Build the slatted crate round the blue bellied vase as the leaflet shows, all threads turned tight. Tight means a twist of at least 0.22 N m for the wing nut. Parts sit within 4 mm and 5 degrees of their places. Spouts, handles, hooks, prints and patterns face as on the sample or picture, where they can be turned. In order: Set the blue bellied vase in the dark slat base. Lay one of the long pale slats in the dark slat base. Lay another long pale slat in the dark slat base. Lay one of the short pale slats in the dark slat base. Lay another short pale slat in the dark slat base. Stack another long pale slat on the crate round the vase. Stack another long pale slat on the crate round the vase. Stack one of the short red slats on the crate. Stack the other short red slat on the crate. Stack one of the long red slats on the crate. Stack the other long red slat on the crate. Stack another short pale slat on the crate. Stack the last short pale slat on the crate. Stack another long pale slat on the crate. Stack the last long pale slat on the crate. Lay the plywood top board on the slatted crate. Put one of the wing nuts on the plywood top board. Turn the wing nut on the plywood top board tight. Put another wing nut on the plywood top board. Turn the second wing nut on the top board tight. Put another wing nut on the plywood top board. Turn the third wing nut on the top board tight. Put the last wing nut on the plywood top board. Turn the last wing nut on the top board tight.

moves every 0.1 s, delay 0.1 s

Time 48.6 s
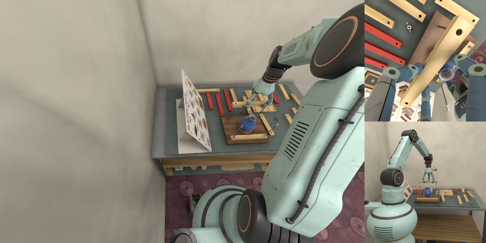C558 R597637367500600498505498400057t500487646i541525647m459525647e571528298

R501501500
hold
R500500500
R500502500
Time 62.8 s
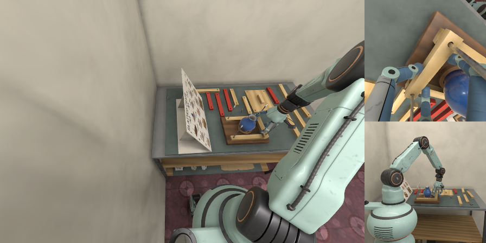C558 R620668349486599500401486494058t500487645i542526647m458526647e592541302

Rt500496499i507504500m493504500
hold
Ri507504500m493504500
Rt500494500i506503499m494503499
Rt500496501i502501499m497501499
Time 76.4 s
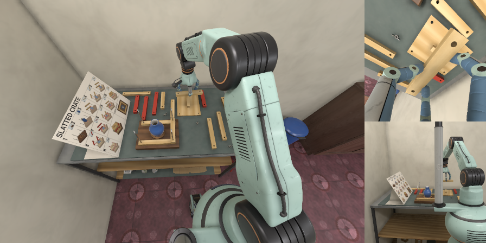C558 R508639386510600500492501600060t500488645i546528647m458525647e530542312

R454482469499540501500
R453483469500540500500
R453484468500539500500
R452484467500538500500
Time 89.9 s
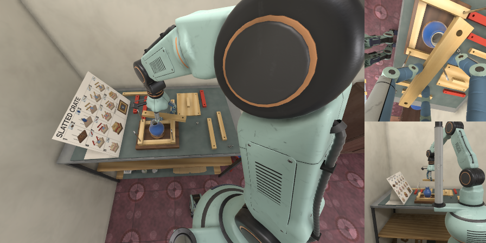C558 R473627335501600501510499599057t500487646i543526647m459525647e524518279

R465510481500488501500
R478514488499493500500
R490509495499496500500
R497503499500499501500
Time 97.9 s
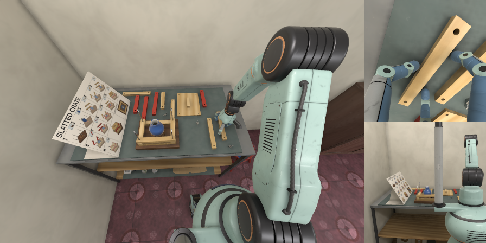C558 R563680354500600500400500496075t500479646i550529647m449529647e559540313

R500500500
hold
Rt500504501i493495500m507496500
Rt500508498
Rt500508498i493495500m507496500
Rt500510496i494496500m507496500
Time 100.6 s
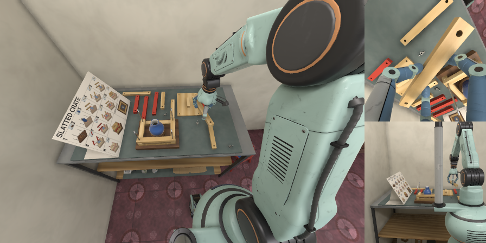C558 R525637354500600500411500455056t500487646i541526647m459525647e543519289

R445482500500464501500
R443485500500462501500
R444487500500463501500
R443490499499465501500
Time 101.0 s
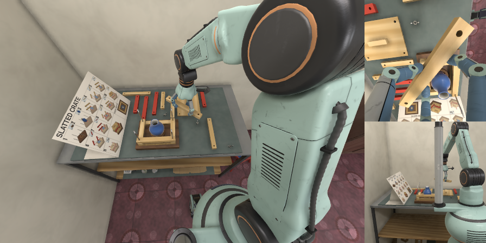C558 R501629354500600500449500414056t500487646i541526647m459525647e534520287

R444493499499468501500
R445498500500472501500
R450503500500477501500
R465510500500484501500
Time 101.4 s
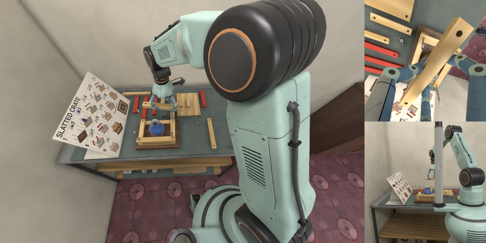C558 R476627354500600499493499400056t500487646i541526647m459525647e523525290

R479514500500490501500
R491510500
R498503500500499501500
R500500500
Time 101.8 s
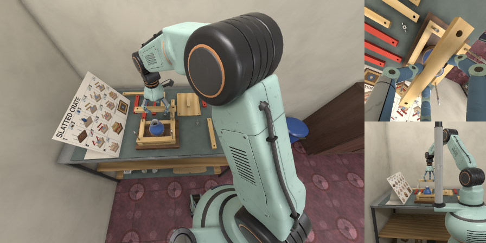C558 R468631353500600499506499400056t500487646i541526647m459525647e517530293

hold
R500500501
R497501505
R494503509499500500500
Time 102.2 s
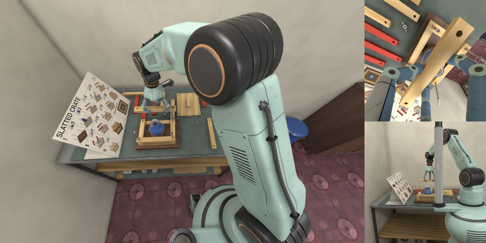C558 R468631354499600499506499400056t500487646i541526647m459525647e517530293

R493504511498499500500
R494503510498499500500
R496504506
R498505503
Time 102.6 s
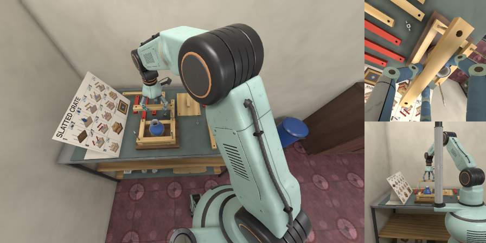C558 R465633358499600496507496400056t500487646i541526647m459525647e514534296

R500506501
R500506500
R500507500
R500507500
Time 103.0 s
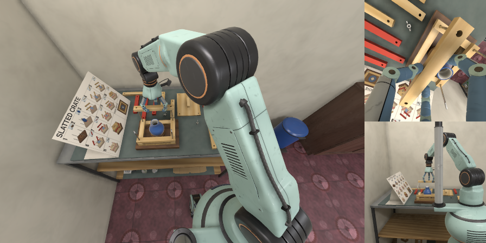C558 R465636358499600496507496400056t500487646i541526647m459525647e513536298

R500505500
hold
hold
hold
R501510500
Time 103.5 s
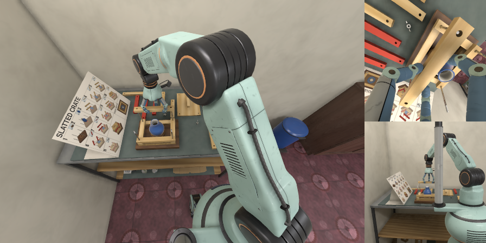C558 R465637358499600496507497400056t500487646i541526647m459525647e513536298

R501521500
R500526501
R499527500
R500529500
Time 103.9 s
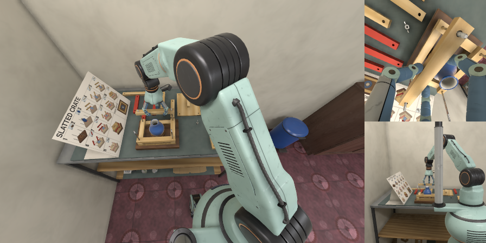C558 R465645358499600496507496400056t500487646i541526647m459525647e512539300

R500528500
R500526500
R500523500
R500518500
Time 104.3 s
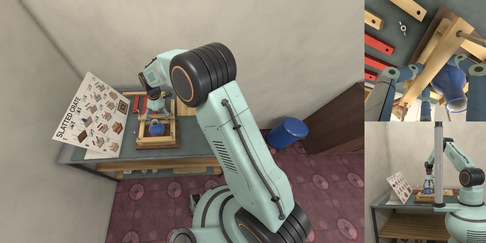C558 R465657358499600496507496400056t500487646i541526647m459525647e509545304

R500513500
R500506500
hold
hold
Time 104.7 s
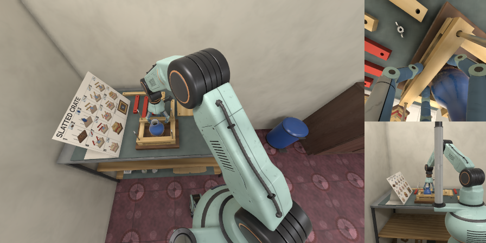C558 R465663358499600496507496400056t500487646i541526647m459525647e508548305

R500500500t500496499i507504500m493504500
hold
Ri507504500m493504500
Rt500494500i507504499m493504499
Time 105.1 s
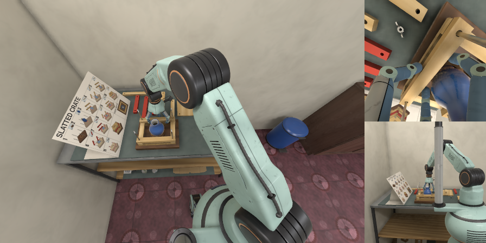C558 R465663358499600496507497400066t500484645i546528647m454528647e508548305

Rt500496501i504501499m496502499
Rt500497502m498500500
Ri500499500m500499500
Rt500499501
Ri500499500
Ri500499500
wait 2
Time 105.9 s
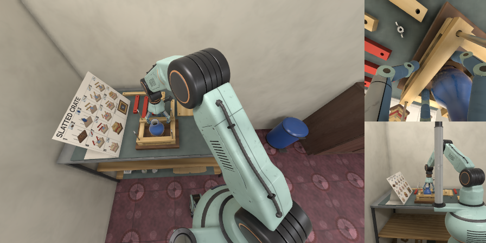C558 R465663358499600496507497400075t500479647i550529647m450530647e508548305

R500487500
R500474500
R500464500
R501459500
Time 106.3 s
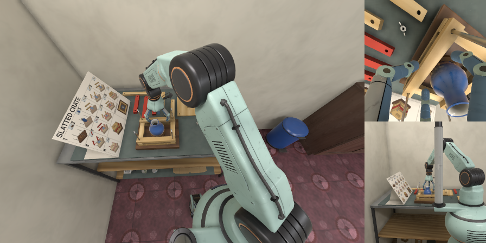C558 R465656358499600497507497400075t500479647i550529647m450530647e509545304

R502451501500502499500
R505449503500506499500
R518458513500512500500
R532470525500516500500
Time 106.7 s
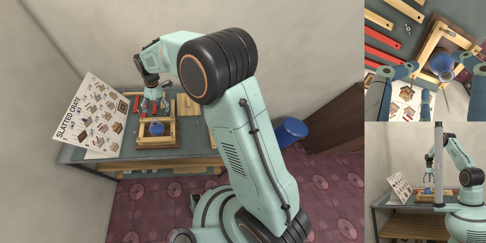C558 R467634360499600497500497400075t500479647i550529647m450530647e514536298

R541488532499520500500
R544504534500523500500
R546515534501526499500
R544519533501527499500
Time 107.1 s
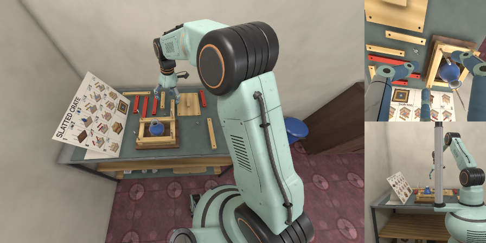C558 R485631374498600498468497405075t500479647i550529647m450529647e522535302

R543522533501528499500
R543525533501528499500
R541527531501528500500
R541528531501529500500
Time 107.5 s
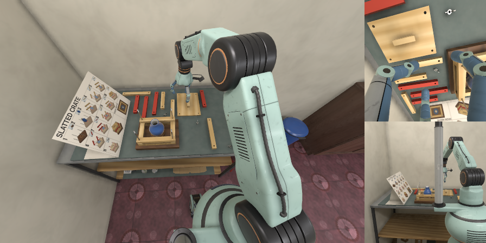C558 R504641388499600499432498427075t500479647i550529647m450529647e529542312

R540529530500528499500
R539530530500527499500
R540532530501526499500
R539533529501523499500
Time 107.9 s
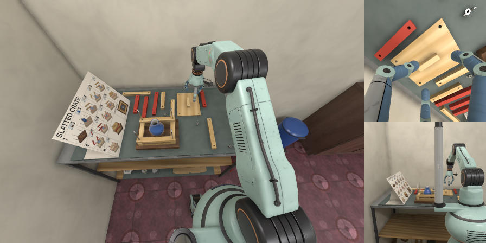C558 R522654401499600499408499462075t500479647i550529647m450529647e537555322

R535533527501519499500
R531531524501516499500
R524526518501512499500
R515520511501507500500
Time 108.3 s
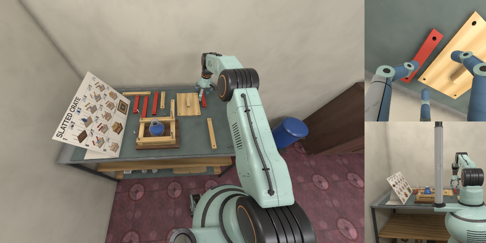C558 R537668412500600499401500489075t500479647i550529647m450529647e544574330

R507511505
R502504502500501500500
hold
hold
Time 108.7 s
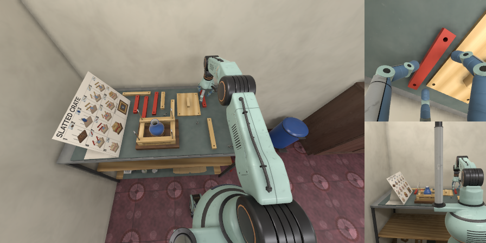C558 R540673415500600500400500494075t500479647i550529647m450529647e546582333

R499508501
R499516502
R500519501
R500515501
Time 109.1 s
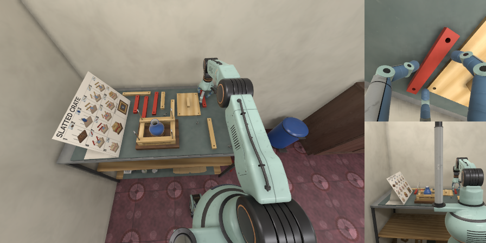C558 R539677415500600499400500494075t500479647i550529647m450529647e546586333

R500509500
hold
hold
hold
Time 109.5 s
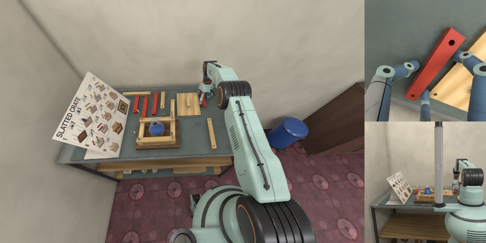C558 R539680415500600500400500494075t500479647i550529647m450529647e546589333

Rt500504501i493496500m507495500
Rt500508498
Rt500508498i493496500m507496500
Rt500510496i494497500m506497500
Rt500508497i494497500m505497500
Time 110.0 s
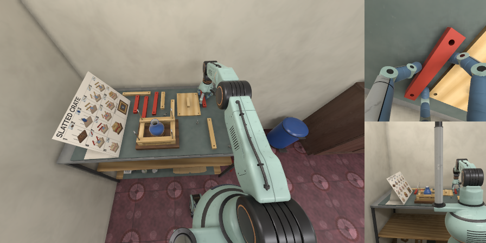C558 R539680415500600500400500494062t500485646i545526647m456526647e546589333

Ri494496500m505496500
Ri496495500
Rt500505498i498495500m503495500
Ri499496500m502496500
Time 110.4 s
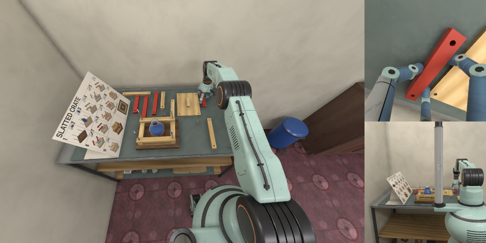C558 R539680415500600500400500494057t500488645i541526647m458526647e546589333

Ri500496500m501496500
Rm500496500
hold
R500498500
R500488500
R499477498
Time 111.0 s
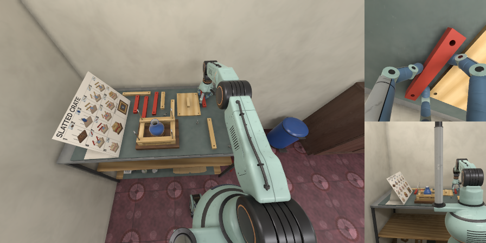C558 R539679415500600500400500494057t500487645i542526647m458526647e546588333

R493469490
R485464481
R477462470
R473464463500500500500
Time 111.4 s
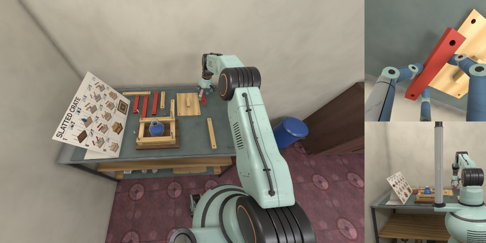C558 R535665409500600500400500494057t500487645i542526647m458526647e544573330

R470466459500500501500
R468467457
R468470456
R467472456
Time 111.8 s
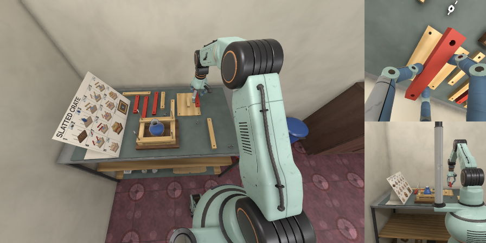C558 R522651391499600501400499494057t500487645i542526647m458526647e538548318

R466473455499500501500
R466473455
R466475455499500501500
R465477454
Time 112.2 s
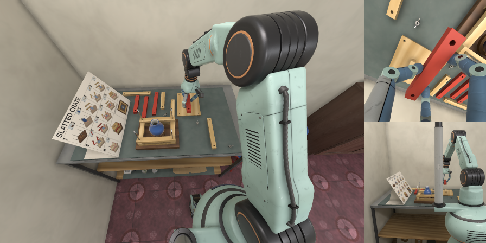C558 R507639371498600501400498494057t500487645i542526647m458526647e534532303

R465479454499500501500
R465481454
R466486455
R468492459500500501500
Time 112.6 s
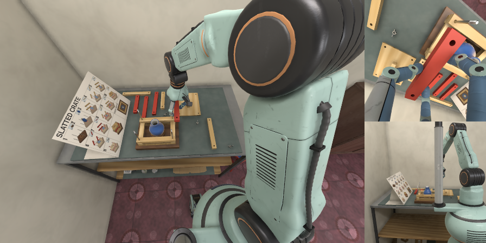C558 R492630351498600501400498494057t500487645i542526647m458525647e530521288

R475501469
R484508480
R492508491
hold
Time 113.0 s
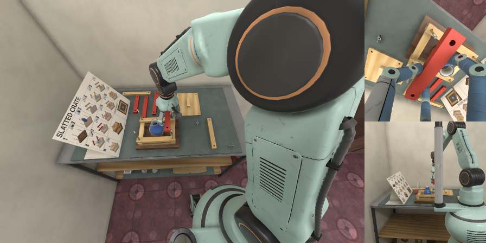C558 R483631339497600502400497494057t500487645i542526647m458525647e528518281

hold
hold
R505502503499500500500
R509504506
R511504507
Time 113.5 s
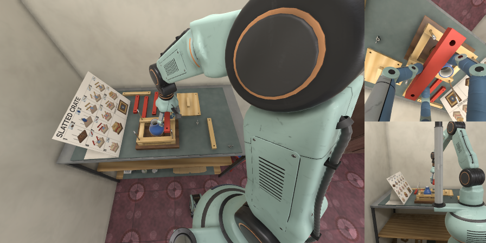C558 R484632339497600501400497494057t500487645i542526647m458525647e528518281

R510504506
R506504503
R502505501
R500507500500499499500
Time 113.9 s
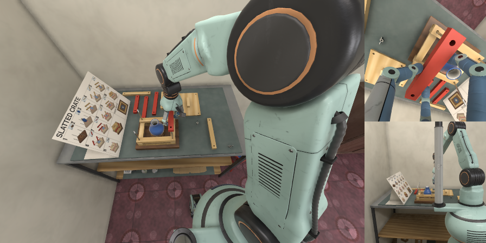C558 R487634341497600500400497494057t500487645i542526647m458525647e528519283

R500508500
R500508500500500500500
R500507500
R500504500
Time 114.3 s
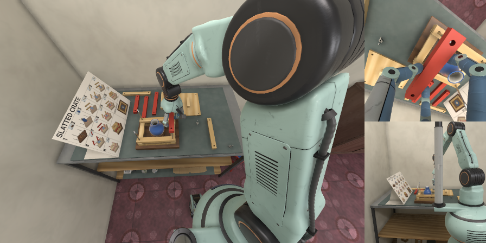C558 R487637341497600500400497493057t500487645i542526647m458525647e527520284

hold
hold
R500511500
R500523500
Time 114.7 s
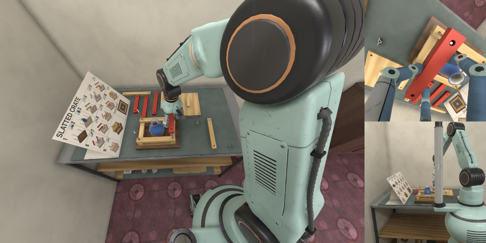C558 R487638341497600500400497493057t500487645i542526647m458525647e527520285

R500529500
R500530501
R500528500
R500526500
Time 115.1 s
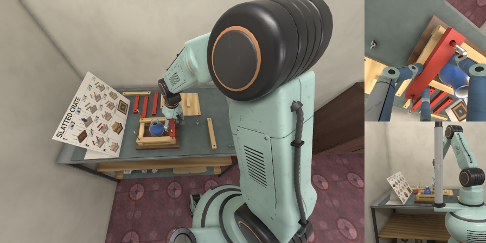C558 R487650342497600500400497493057t500487645i542526647m458525647e524525291

R500520500
R500514500
R500507499
R500502500
